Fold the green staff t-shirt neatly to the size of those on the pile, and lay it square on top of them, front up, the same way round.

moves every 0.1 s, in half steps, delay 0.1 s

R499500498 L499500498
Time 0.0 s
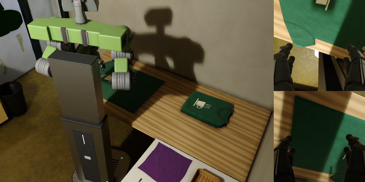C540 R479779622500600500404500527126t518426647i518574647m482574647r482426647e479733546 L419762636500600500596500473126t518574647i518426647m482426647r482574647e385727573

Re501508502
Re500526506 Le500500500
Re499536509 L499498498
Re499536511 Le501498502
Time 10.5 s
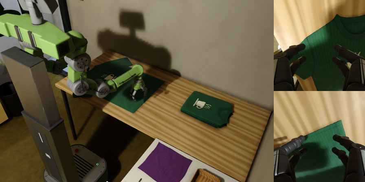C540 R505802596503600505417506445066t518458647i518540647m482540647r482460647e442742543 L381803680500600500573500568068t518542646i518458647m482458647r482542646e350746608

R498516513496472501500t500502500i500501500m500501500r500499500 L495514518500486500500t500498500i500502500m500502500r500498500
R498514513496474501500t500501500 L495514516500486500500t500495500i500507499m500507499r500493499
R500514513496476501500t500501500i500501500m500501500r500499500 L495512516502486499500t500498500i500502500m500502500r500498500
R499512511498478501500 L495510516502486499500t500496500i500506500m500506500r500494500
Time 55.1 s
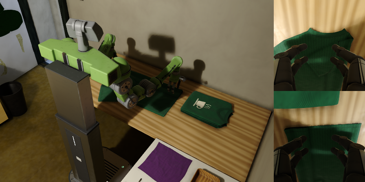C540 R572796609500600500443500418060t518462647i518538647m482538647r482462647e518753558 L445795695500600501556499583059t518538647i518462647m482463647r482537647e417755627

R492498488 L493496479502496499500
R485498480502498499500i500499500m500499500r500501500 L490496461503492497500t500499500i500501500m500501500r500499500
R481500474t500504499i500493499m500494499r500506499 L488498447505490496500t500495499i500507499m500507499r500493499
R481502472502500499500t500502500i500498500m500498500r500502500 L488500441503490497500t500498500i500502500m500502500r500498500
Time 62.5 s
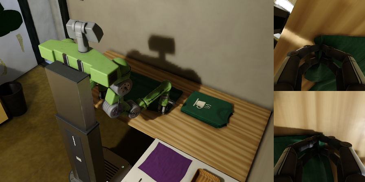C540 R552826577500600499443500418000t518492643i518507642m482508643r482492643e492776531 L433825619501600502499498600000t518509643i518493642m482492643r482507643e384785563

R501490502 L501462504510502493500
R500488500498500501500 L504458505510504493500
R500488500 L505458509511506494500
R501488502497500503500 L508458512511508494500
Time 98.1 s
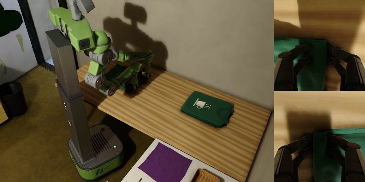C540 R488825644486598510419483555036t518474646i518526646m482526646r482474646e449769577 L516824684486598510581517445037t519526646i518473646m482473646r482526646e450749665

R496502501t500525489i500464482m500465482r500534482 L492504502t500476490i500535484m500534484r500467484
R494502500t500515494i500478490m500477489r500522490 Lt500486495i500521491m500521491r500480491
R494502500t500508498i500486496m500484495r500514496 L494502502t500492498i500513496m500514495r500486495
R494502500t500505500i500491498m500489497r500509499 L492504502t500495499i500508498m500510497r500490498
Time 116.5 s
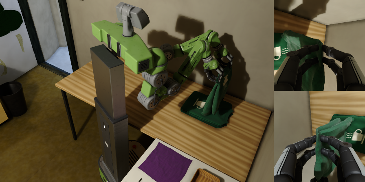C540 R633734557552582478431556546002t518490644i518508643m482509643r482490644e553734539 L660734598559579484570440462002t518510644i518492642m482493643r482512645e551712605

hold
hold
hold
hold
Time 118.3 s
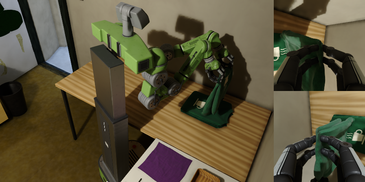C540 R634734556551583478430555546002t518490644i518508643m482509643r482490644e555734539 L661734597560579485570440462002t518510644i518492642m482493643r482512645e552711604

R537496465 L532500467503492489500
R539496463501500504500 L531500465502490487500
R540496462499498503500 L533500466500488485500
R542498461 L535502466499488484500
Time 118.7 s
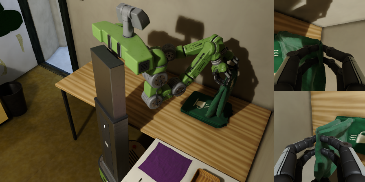C540 R643734548548585479428552547002t518490644i518508643m482509643r482490644e562733537 L670734590565575490568436464002t518510644i518492642m482493642r482512645e554709599

R542500461496500499500 L535502466498488480500
R541500464496500499500 L533504466497488476500
R538502467495498497500 L530508470495488472500
R535502470494496494500 L527506473493488471500
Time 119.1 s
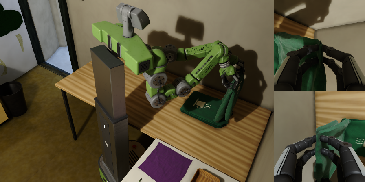C540 R653735540546586477427551545002t518490644i518508643m482509643r482490644e570732535 L678735582575566495562427471001t518510644i518493642m482493642r482512645e555708593

R528502475493496490500 L520508477493490471500
R521500481494498489500 L515506483493492473500
R511498488495498491500 L507504489
L499498498498498492500m500536474
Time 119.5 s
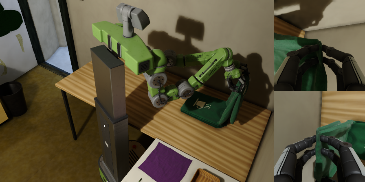C540 R660736534551583475428556541002t518490644i518508643m482509643r482490644e573736534 L684737577587550498548415478001t518510644i518493642m482493642r482513645e553716590

R496498501499500498500 Li500537474
hold
hold
hold
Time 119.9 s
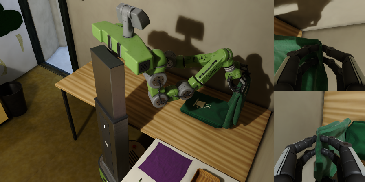C540 R661736533552581474429558541002t518490644i518508643m482509643r482490644e573737534 L685737576588547498546413480001t518510644i518493642m482494642r482513646e553717590

hold
hold
hold
hold
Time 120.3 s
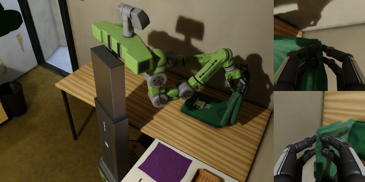C540 R661736533552581474429558541002t518490644i518508643m482509643r482490644e573737534 L685737576588547498546413480001t518510644i518493642m482494642r482513646e553717590

hold
hold
hold
hold
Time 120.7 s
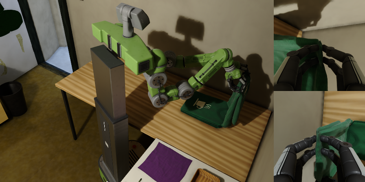C540 R661736534552581474429558541002t518490644i518508643m482509643r482490644e573737534 L685737576588547498546413480001t518510644i518493642m482494642r482513646e553717590

hold
hold
hold
hold
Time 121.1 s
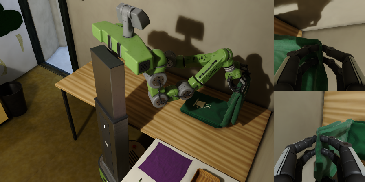C540 R661736533552581474429558541002t518490644i518508643m482509643r482490644e573737534 L685737576588547498546414480001t518510644i518493642m482494642r482513646e553717590

hold
hold
hold
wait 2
R492516502501500502500 L493516504501500504500e501482502
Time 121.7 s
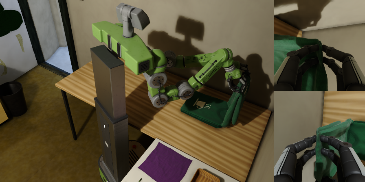C540 R661736534552581474429558541002t518490644i518508643m482509643r482490644e573737534 L685737576588547498546414480001t518510644i518493642m482494642r482513646e553717590

R487534506501500504500 L489530506502500508500e499482504
R480530510504500505500 L483526512504502511500
R475516514504500507500 L478514515505504517500
R472504517504502507500 L474502519506504519500
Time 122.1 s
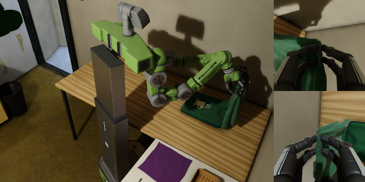C540 R660740534550583475428556541002t518490644i518508643m482509643r482490644e571739533 L684741577586551498549416478001t518510644i518493642m482493642r482513645e553715590

R471502520504504507500 L472500519507506521500
R467506523504502507500 L469502522505506522500
R464506526504502507500 L468502525505506522500
R460508527504502507500 L464506526505508522500
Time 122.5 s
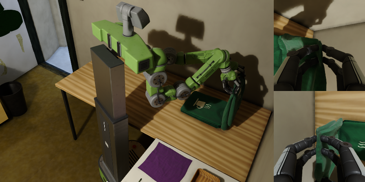C540 R654743539545586477426551544002t518490644i518508643m482509643r482490644e569738534 L679743581577564497561426472001t518510644i518493642m482493642r482512645e554711592

R460508527502502508500 L464506526505508522500
R459518530502502506500 L461516529502508520500i500537473m500537473
R458528532501504504500e470502503 L460522532502510520500e500500513
R456532533501504504500e470508503 L458532532503512522500
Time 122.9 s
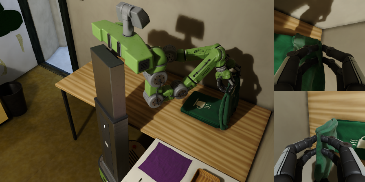C540 R646746545541589479424546547002t518490644i518508643m482509644r482490644e564738535 L673746587566575495569436466002t518510644i518492642m482493642r482512645e554709596

R456532533501502504500e476514503 L460528532502512520500
R459536530501502504500e479520507 L461534529499510517500
R462534527e478520503 L464532526498508513500
R464534526499502503500 L464534526498508513500
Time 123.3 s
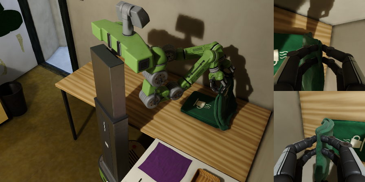C540 R638753552538590478424544549002t518490644i518508643m482509644r482490644e557741536 L665753593555583491574447459002t518510644i518492642m482493643r482512645e554711600

R464534524499504503500 L464532526497508511500
R464532526 L464532526499510511500
R465530523501502502500 L466532525499510511500
R475518514 L478516515
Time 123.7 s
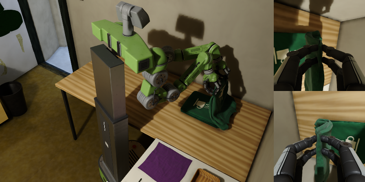C540 R632760556537590477425543550002t518490644i518508643m482509644r482490644e552745537 L659760598548587487576452456002t518510644i518492642m482493643r482512645e552716605

R489506506 L489504506m500538472
hold
hold
hold
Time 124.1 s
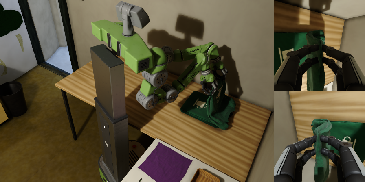C540 R628763559536590477425543550002t518490644i518508643m482509644r482490644e551746536 L656763600544589485576454453002t518510644i518492643m482493643r482512645e552717606

hold
R494496502 L492498502501500502500
R493496504 L491496505
hold
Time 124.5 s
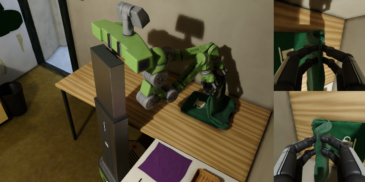C540 R628763559536591477425542550002t518490644i518508643m482509644r482490644e551746536 L656763600544589485576455453002t518510644i518492643m482493643r482512645e552717606

hold
L494498500
hold
hold
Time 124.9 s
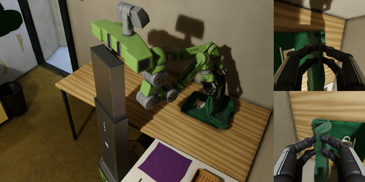C540 R628763559536591477425542550002t518490644i518508643m482509644r482490644e551746537 L656763601543589485576455453002t518510644i518492643m482493643r482512645e551717606

hold
hold
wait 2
R487508506 L487508506498502501500
R477518514500502500500 L479518513499504503500
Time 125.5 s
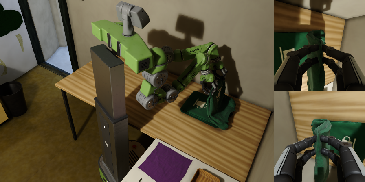C540 R628763559536591477425542550002t518490644i518508643m482509644r482490644e551746537 L655763601543589485576455453002t518510644i518492643m482493643r482512645e551717606

R470524518 L471526520497504505500
R469526520 L469526522497504505500
R465534522 L465534523497504505500
R465536523501500502500 L463536522497504505500
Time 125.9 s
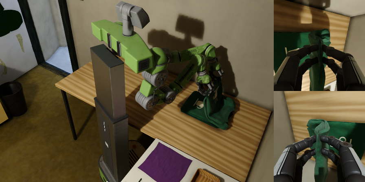C540 R622769563536591477425543551002t518490644i518508643m482509644r482490644e547749536 L650769605540590482576457451002t518510644i518492643m482493643r482512645e549722609

R464540524 L462542525497504505500
R460544525501500502500 L460544525497504505500
R458546526 L460546525497504505500
R460546525501500502500 L458546526497504505500
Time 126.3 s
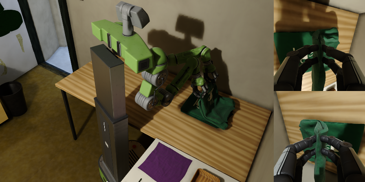C540 R615778569535591477425542551002t518490644i518508643m482509644r482490644e543754536 L643778609536591480576459450002t518510644i518492643m482492643r482512645e544730612

R460550525501500504500 L458548528499504503500t500471482
R460552525504500505500e483512493 L460552525499504503500e473546515
R459552523504500505500 L460552525e474546512
R461550523504500505500 L461552523501502504500
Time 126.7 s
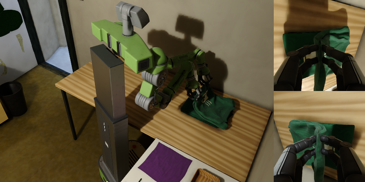C540 R607789574532592478424539551002t518490644i518508643m482509644r482490644e539759534 L635789615534591478576459449002t518509644i518492643m482492643r482512645e538739614

R463550522504500505500 L463550522501500504500
R465548522504500505500 L465548522501500504500i500538472
R469548520504500505500 L467548521504500505500
R470546518506500506500 L471544520504500505500m500538471
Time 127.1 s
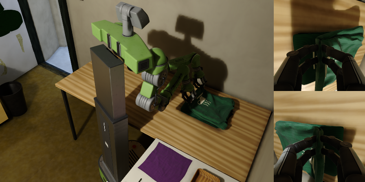C540 R600800579529594480422535552002t518490644i518508643m482509644r482490644e536763533 L627800620532592478576462448002t518509644i518492643m482492643r482512645e533747616

R473542515506500506500 L473542515504500505500
R476540512506500506500 L476540512504500505500
R483534512504500507500 L482536510504500505500
R486530509504500505500 L486530509504500505500
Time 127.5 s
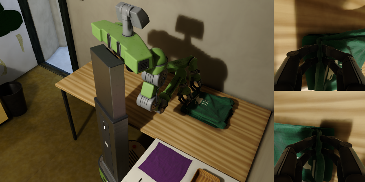C540 R595809582525595483421530554002t518490644i518508643m482509644r482490644e535767532 L623809623528594481578466447002t518509644i518492643m482492643r482512645e530751617

R491518505503500503500r500541470 L491516505
L494506502
Rm500460470
hold
hold
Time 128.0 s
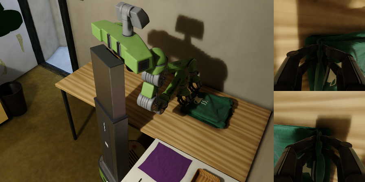C540 R593812583523596485421528554002t518490644i518508643m482510644r482490644e535769532 L621812624527595482578468447002t518509644i518492643m482492643r482512645e529752617

hold
hold
R499500498 L500500500
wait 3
R494500502 L494500502
R491502505501500502500 L490500503501500502500
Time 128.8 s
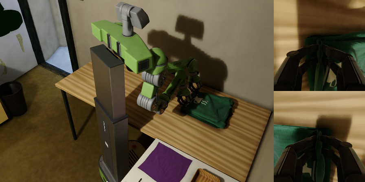C540 R594812583523596485420528554002t518490644i518508643m482510644r482490644e535769532 L622813624527595482578468447002t518509644i518492643m482492643r482512645e530751617

R489502506501500504500 L489500506
R491500505t500529482m500460471 L491500505503500501500i500538472m500538471r500457468
R491500505503500501500t500522488i500470482m500469480r500532480 L489500506503500503500t500479489i500530482m500530482r500466479
R489500506503500501500t500506498i500491497m500490496r500511496 L487500506t500495498i500509496m500509496r500487494
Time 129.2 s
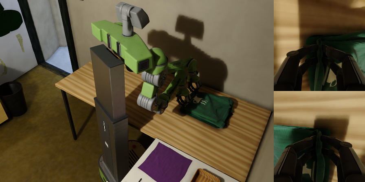C540 R592813584521597485420526554002t518490644i518508643m482510644r482490644e535769532 L620813625526595483579469447002t518509644i518492643m482492643r482512645e529752617

R487498506t500492502i500510503m500508502r500492502 L485500507t500509503i500491503m500490503r500506501
R485498507501500504500t500492502i500510503m500508502r500491502 L485500507501500502500i500490503r500506501
R485498507t500486502i500517503m500514502r500485503 L488496508503500503500t500514502i500484503m500484502r500513501
R486498509503500503500t500494501i500508501m500506501r500492501 L488496508t500506501i500493501m500492501r500507501
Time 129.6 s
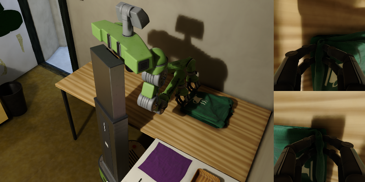C540 R590813585520597486420524554014t518484646i518514646m482515646r482485645e534769532 L618813627524596483579471446014t518516646i518486646m482485646r482515646e528753617

R486498509t500494500i500508500m500507500r500493500 L485498507501500502500t500506500i500493500m500493500r500507500
R484498509503500501500t500499500i500502500m500502500r500498500 L482498510501500504500t500501500i500498500m500498500r500502500
R482494510503500503500t500495500i500505500m500506500r500495500 L482494510t500505500i500494500m500495500r500505500
R482490510t500498500i500502500m500503500r500498500 L482488510t500502500i500497500m500498500r500502500
